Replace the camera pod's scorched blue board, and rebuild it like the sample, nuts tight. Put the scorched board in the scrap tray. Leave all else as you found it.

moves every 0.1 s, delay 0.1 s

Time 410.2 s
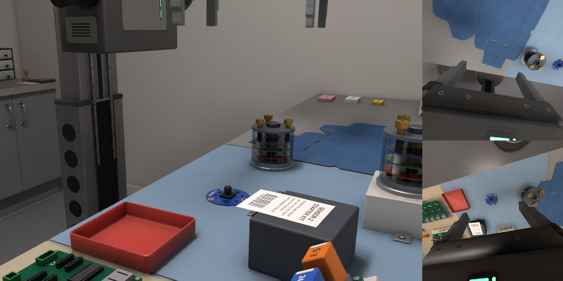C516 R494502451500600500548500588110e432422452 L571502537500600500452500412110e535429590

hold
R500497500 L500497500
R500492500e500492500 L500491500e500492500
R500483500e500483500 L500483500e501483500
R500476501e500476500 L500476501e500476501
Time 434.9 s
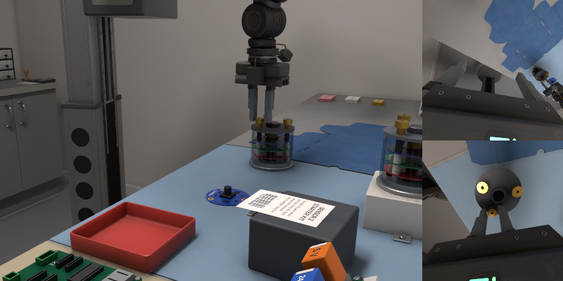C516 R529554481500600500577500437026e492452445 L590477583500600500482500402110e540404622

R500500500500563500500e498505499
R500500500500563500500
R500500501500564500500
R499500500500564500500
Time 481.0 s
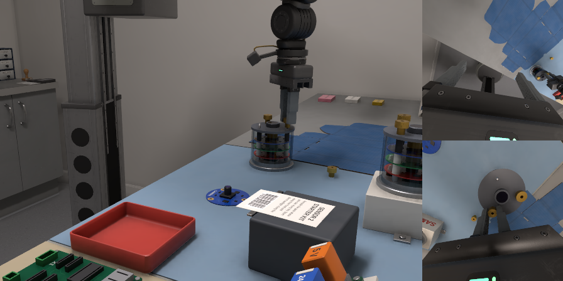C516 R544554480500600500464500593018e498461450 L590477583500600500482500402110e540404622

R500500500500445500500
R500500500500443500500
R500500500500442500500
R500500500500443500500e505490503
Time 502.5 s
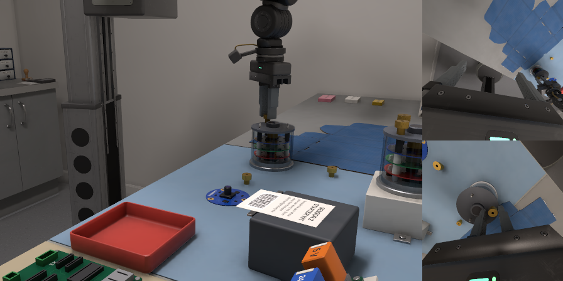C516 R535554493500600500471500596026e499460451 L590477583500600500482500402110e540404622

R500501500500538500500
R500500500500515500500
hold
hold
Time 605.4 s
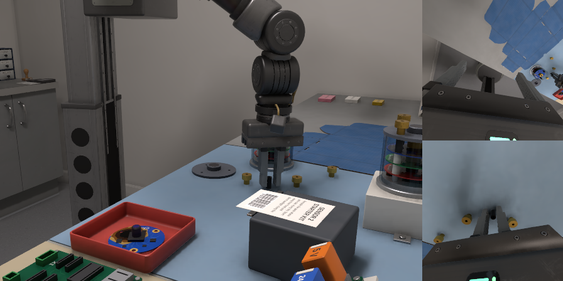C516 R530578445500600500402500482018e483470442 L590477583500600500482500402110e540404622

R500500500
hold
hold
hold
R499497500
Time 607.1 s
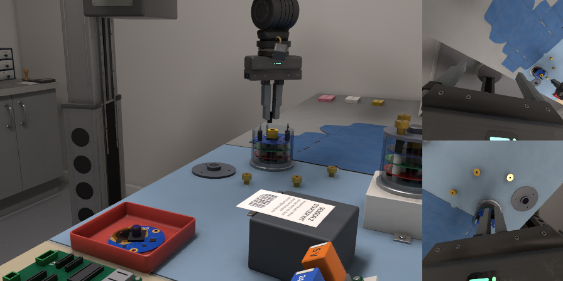C516 R533549470500600499403500477010e485455440 L590477583500600500482500402110e540404622

R504500549501498500500
R503500540e525496519
R502500528e521491516
R502500515500500500500
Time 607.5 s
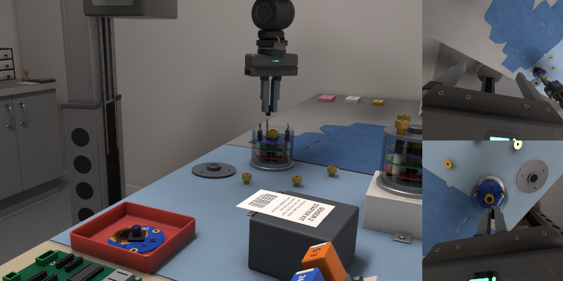C516 R535549489500600500403500475010e496457448 L590476583500600500482500402110e540404622

hold
hold
hold
hold
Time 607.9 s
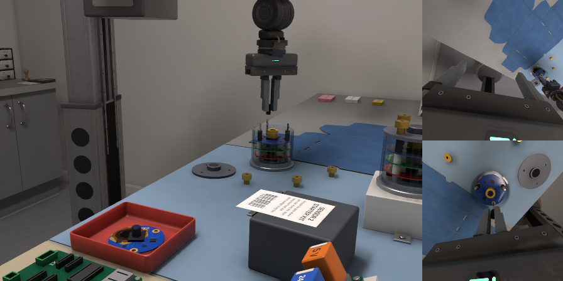C516 R535549491500600500403500475010e499455450 L590477583500600500482500402110e540404622

R500501501
R500503501
R499505501
R499505500
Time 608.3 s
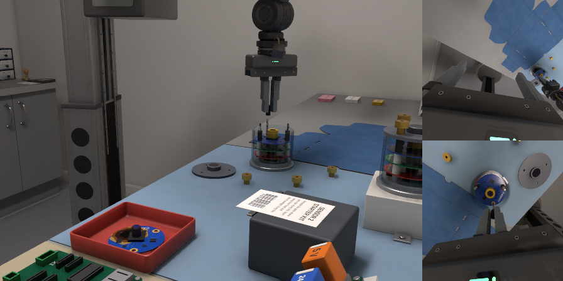C516 R535550491500600500403500475010e499455450 L590477583500600500482500402110e540404622

R499505500
R500506500
R500506500500499500500
R500506500
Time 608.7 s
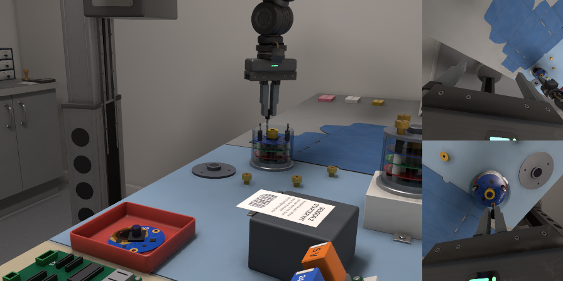C516 R535553491500600500403500475010e499457450 L590477583500600500482500402110e540404622

R500505500
R500505500
R500505500
R500506500
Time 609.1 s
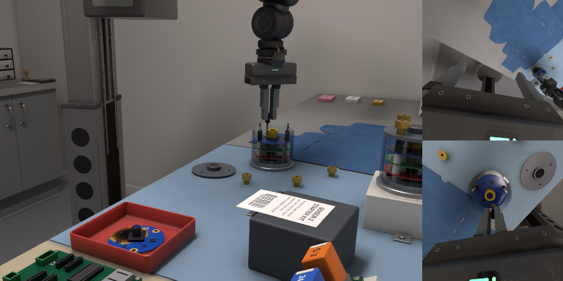C516 R535555491500600500403500474010e499458451 L590477583500600500482500402110e540404622

R500506500
R499506500
R499506500
R500506500
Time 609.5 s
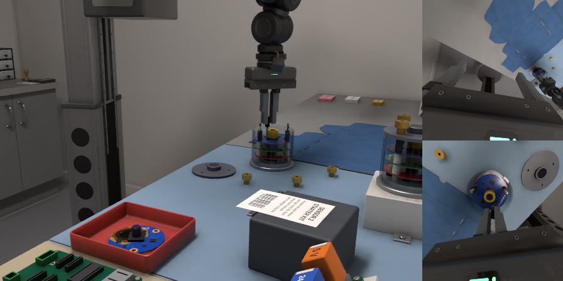C516 R535557491500600500403500474010e499460451 L590477583500600500482500402110e540404622

R500505500
R500505500
R500506500
R500506500
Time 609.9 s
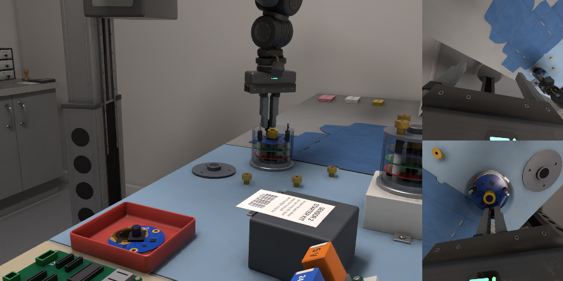C516 R535560491500600500403500474010e499461451 L590477583500600500482500402110e540404622

R500505500
R500505500
hold
hold
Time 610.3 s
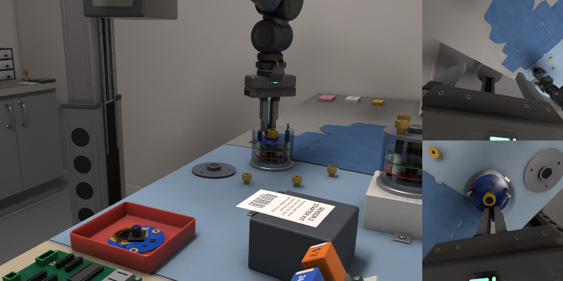C516 R535562491500600500403500475010e500463452 L590477583500600500482500402110e540404622

R500500500
hold
hold
R500500500500500500508
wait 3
R499497500
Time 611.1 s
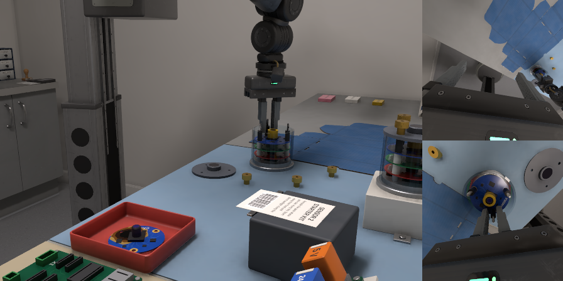C516 R535562491500600500403500474018e500463452 L590477583500600500482500402110e540404622

R499491500
R500483500
R500477500
R495478497500496500500
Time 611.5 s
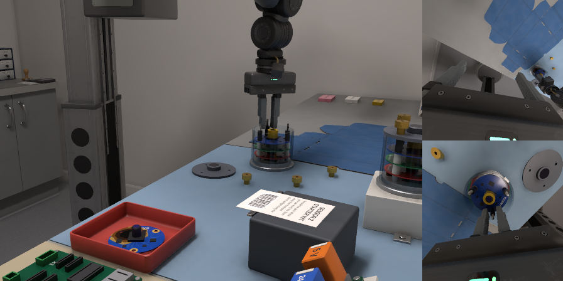C516 R535559491500600500403500474018e499461451 L590477583500600500482500402110e540404622

R487484493500488500500
R475492486500481500500
R465497479500475500500e471493478
R458500475500472500500e464493475
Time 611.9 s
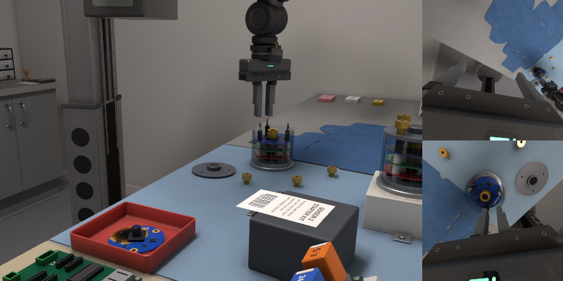C516 R530552488500600500408500461018e494457447 L590477583500600500482500402110e540405622

R456501474500471501500
R457507476500468501500
R461516477500464500500
R469527481500464500500
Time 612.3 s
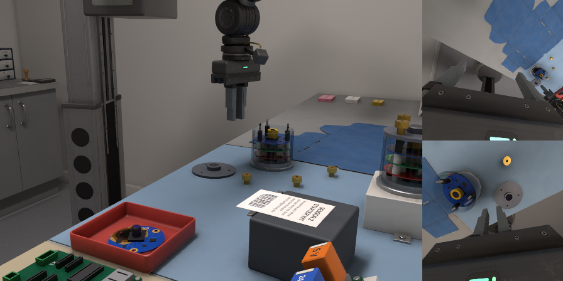C516 R512553478500600500432500426018e479455437 L590477583500600500482500402110e540404622

R479535487500466500500
R489534493500472500500
R495526497500481500500
R500514500500490500500
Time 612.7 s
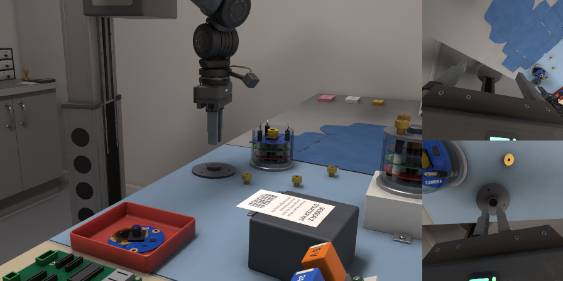C516 R503566472500600500473500404018e470461434 L590477582500600500482500402110e540404622

R500505501500496500500
hold
hold
R500500500
